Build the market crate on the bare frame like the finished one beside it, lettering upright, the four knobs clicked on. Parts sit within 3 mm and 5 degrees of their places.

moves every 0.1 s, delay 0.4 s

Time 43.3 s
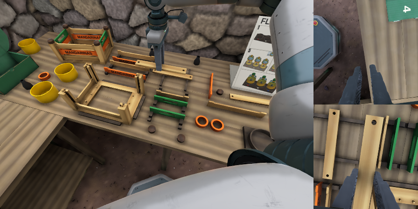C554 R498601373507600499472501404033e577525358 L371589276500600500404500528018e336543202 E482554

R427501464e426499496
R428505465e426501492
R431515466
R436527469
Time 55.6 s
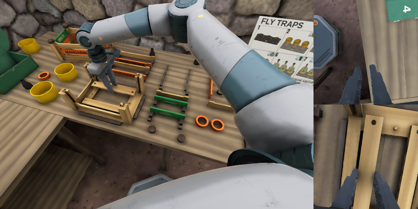C554 R444631369506600498472500404033e523545357 L371589276500600500404500528018e337543202 E482554

R501507500500500501500
R501505500
R501503500
hold
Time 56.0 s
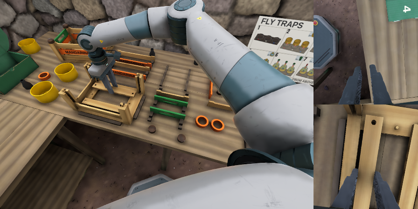C554 R444634369506600498472500404033e523547357 L371589276500600500404500528018e337543202 E482554

hold
hold
hold
hold
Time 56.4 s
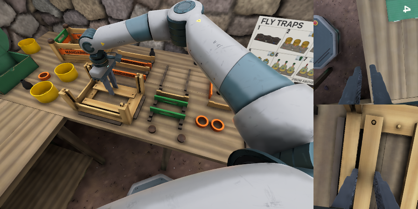C554 R444636369505600498472500404033e523548358 L371589276500600500404500528018e337543202 E482554

R502500499
hold
hold
R502500499499500500510
R502500499499500500505
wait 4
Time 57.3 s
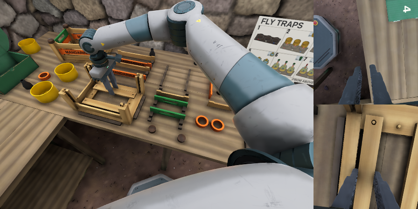C554 R444637369506600498472500404043e523549358 L371589276500600500404500528018e337543202 E482554

hold
R501488500
R501474500
R502452499
R506435498501499500512e507461499
R517425498e518452499
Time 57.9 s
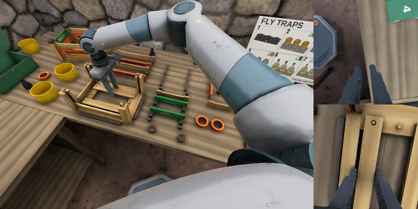C554 R444636369506600497472499404038e523548358 L371589276500600500404500528018e337543202 E482554

R530425497500499500500
R550439496
R566455495
R578476494
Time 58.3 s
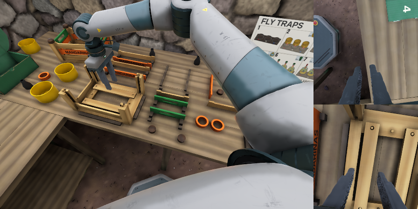C554 R446618369506600499472500404050e526537358 L371589276500600500404500528018e337543201 E482554

R584492494
R586503493499499499500
R587508493e581504496
R587510493e581506491
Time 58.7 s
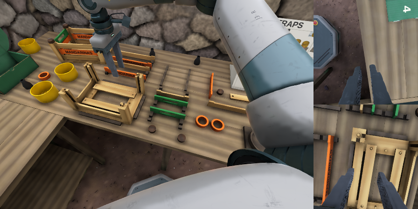C554 R465600368505600499473500404050e546525359 L371589276500600500404500528018e337543202 E482554

R587511493e582507485
R587511493500499500500
R587511493
R586511493
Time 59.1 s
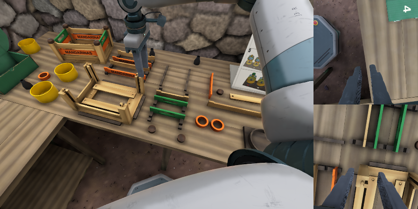C554 R489601366505600499474500404050e567525359 L371589276500600500404500528018e337543201 E482554

R586511493
R586511493499499499500e572517459
R585510493e568516454
R585510493
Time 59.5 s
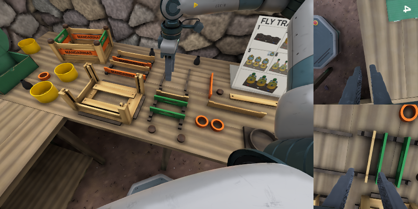C554 R522605364505600499475500403050e602529350 L371589276500600500404500528018e336543201 E482554

R585510493
R585510492500499499500
R585509493
R585509493
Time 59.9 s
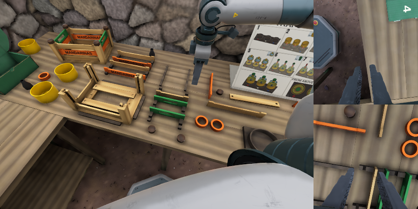C554 R550609362505600499475500403050e627536334 L371589276500600500404500528018e336543201 E482554

R585509493
R584511493
R584513493
R582518494500499499500
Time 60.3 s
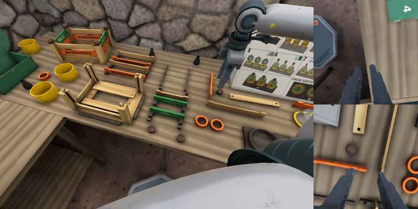C554 R579612360505600499476500403050e646545313 L371589276500600500404500528018e336543202 E482554

R577523494e516519451
R563531495e511516463
R545536496
R525533498
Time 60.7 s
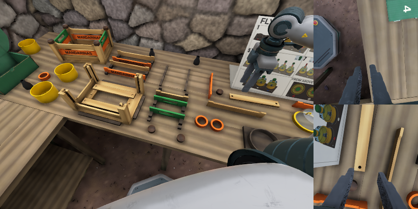C554 R607617358505600498477500403050e656552292 L371589276500600500404500528018e336543202 E482554

R512525499
R503514499
hold
hold
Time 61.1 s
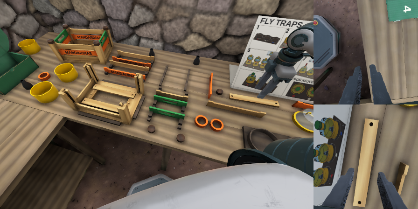C554 R624628357505600498477499403050e659557282 L371589276500600500404500528018e336543202 E482554

hold
hold
hold
hold
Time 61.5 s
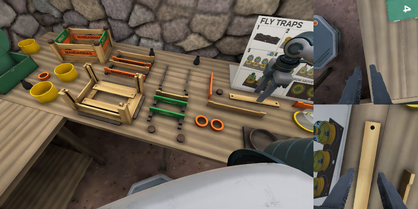C554 R626632357506600498477500403050e659557282 L371589276500600500404500528018e336543202 E482554

R499498500
hold
hold
R499499499
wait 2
R499506499
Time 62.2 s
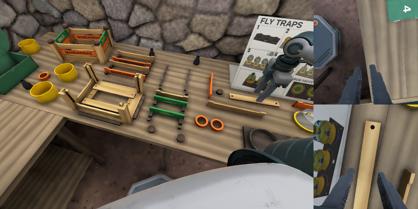C554 R625632357506600498477500403050e659557282 L371589276500600500404500528018e336543202 E482554

R498512499
R498518499
R499519500
R500516499
R500512499
hold
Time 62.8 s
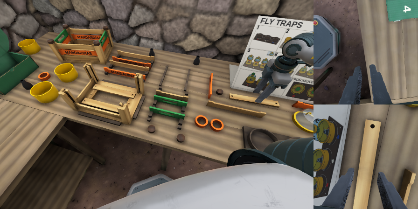C554 R625634357506600498477500403050e659556283 L371589276500600500404500528018e336543202 E482554

hold
hold
R500499499501500500460
R500499499501500500460
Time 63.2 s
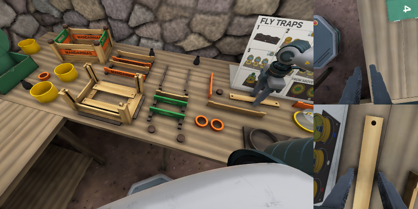C554 R624640357506600498477500403050e659556284 L371589276500600500404500528018e336543202 E482554

R500499499500500500460
R500499499500500500490
R500499499500500500490
R500499499500500500490
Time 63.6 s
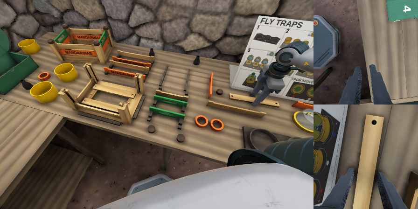C554 R624640357506600499477500403033e659556283 L371589276500600500404500528018e336543202 E482554

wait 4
R500489499
R498476499
R489457499
R476443499
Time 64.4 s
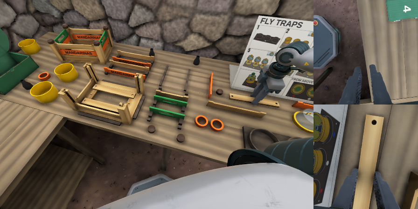C554 R624640357506600499477500403033e659556284 L371589276500600500404500528018e336543202 E482554

R458441499
R442449499500501500500
R430462499
R423473499
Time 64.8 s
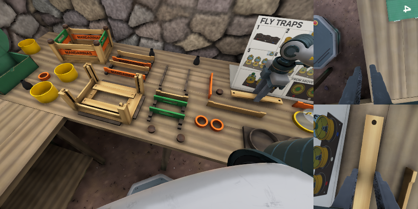C554 R621629357505600499477500403033e659556283 L371589276500600500404500528018e336543202 E482554

R419481499e474477559 Le501500500
R418486499e468472561
R417487499e462469563
R418488498e454470564
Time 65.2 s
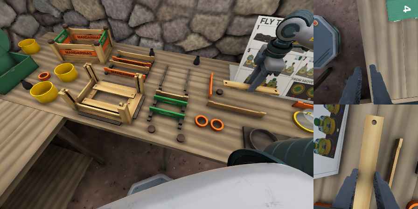C554 R600614357506600499476501403033e655551296 L371589276500600500404500528018e336543202 E482554

R417488498500501501500
R417488499
R417488499
R417488499500501501500
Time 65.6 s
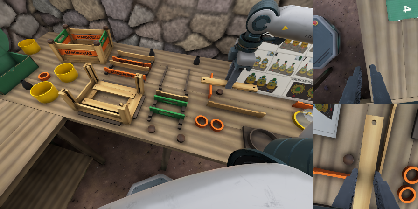C554 R576610357506600499476501403033e647544312 L371589276500600500404500528018e336543202 E482554

R417488499e426478551
R417489499e424478545
R417488499e421479539
R417488498500501501500e420482533
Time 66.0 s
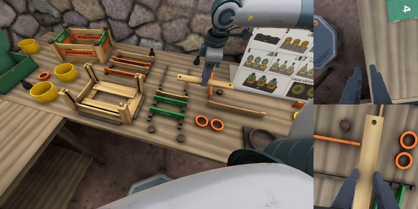C554 R545606357506600499475501403033e623533337 L371589276500600500404500528018e336543202 E482554

R418488499e419484527
R418488499
R418488499
R419488499
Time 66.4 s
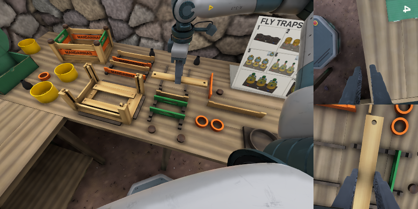C554 R516602357507600499474500403033e596526352 L371589276500600500404500528018e336543202 E482554

R419488499
R419489499500501501500e419495501
R419495499e418498496
R420503500
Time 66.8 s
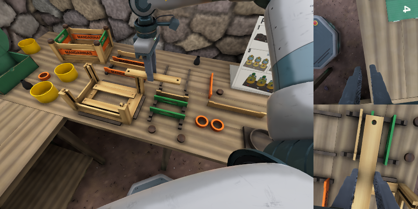C554 R488598357507600498474500403033e569522358 L371589276500600500404500528018e336543202 E482554

R426521500
R436538500
R453556500
R470567501
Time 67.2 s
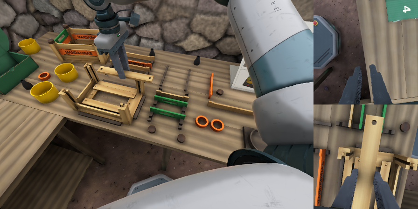C554 R461596356507600497473499404033e541521358 L371589276500600500404500528018e337543202 E482554

R486567501501501501500
R496559501
R501543500
R502529500501500501500
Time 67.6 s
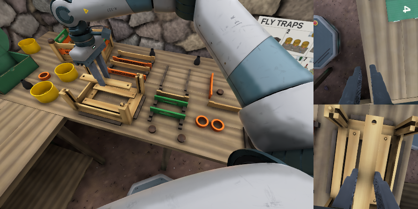C554 R442612356507600497473499404033e522532356 L371589276500600500404500528018e337543202 E482554

R502515500
hold
hold
hold
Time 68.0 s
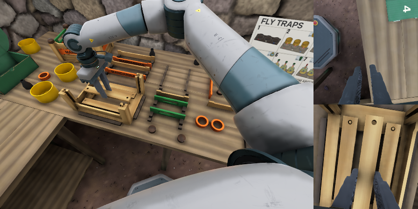C554 R440629356506600498472500404033e519542356 L371589276500600500404500528018e337543202 E482554

R501499499
hold
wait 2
R502499499
R503499499
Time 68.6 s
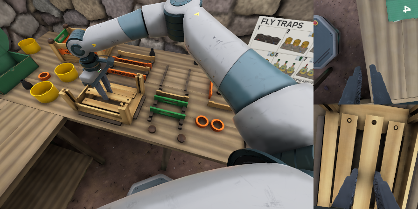C554 R440631357506600498472500404033e520543356 L371589276500600500404500528018e337543202 E482554

hold
hold
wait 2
R501502500
R501505500
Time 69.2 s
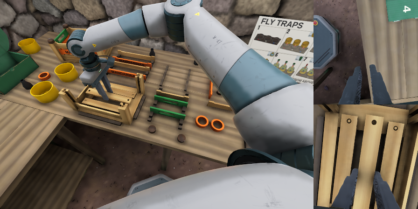C554 R441631357506600498472500404033e520543356 L371589276500600500404500528018e337543202 E482554

R501507500
R501508499
R501508499
R502508499
R502507500
R501506500
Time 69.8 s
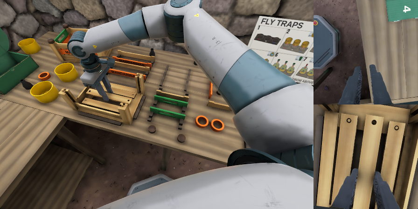C554 R441633357506600498472500404033e520545356 L371589276500600500404500528018e337543202 E482554

hold
R501501499
hold
hold
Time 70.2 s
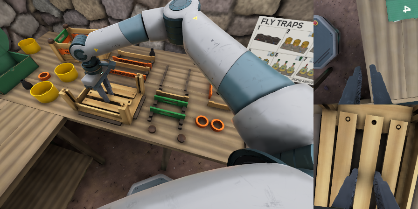C554 R441636357506600498472500404033e520546356 L371589276500600500404500528018e337543202 E482554

R502499499500500500510
R502499499500500500505
hold
hold
R501499500
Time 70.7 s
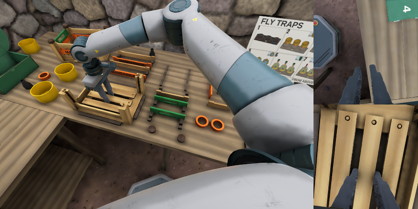C554 R441637357506600499472500404041e519547356 L371589276500600500404500528018e337543202 E482554

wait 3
R501489499
R502476499
R504454499
R509438500500500501488
R521428500e525456502
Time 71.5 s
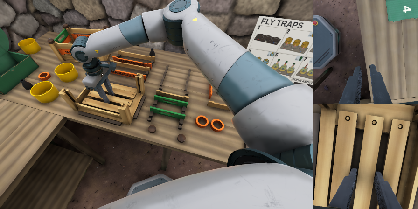C554 R441637357506600498472500404038e519546356 L371589276500600500404500528018e337543202 E482554

R535430501500500501500e537454503
R552442502500500501500
R566457503500500501500
R576474503500500501500
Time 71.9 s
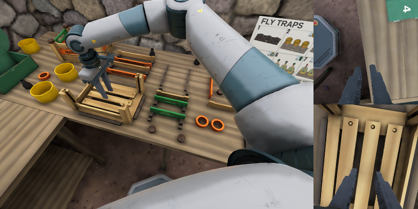C554 R442625357505600499472500404033e522539357 L371589276500600500404500528018e337543202 E482554

R581486504500500501500
R583495504500500501500
R584500503
R584506503500500501500e582507491
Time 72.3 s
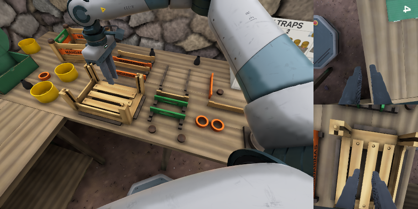C554 R456604358504600499472500404026e539525358 L371589276500600500404500528018e337543202 E482554

R582513503e580512487
R576526503e574518485
R567538503500500500500
R548546501
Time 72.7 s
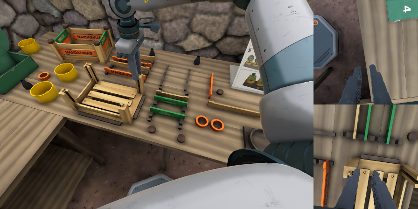C554 R486601359502600500472501404026e574524358 L371589276500600500404500528018e336543201 E482554

R530547500500500500500
R514539499
R506527499
R502514499500500500500
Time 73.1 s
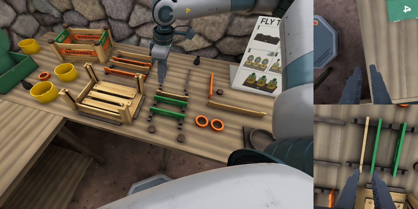C554 R511610361500600500472501404026e596531353 L371589276500600500404500528018e336543202 E482554

R501505500
hold
hold
hold
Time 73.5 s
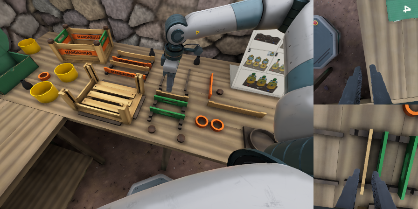C554 R516623361500600500472500404026e599538353 L371589276500600500404500528018e336543201 E482554

R501509499
R501518499e498507502
R501527499
R501529500
R501524500
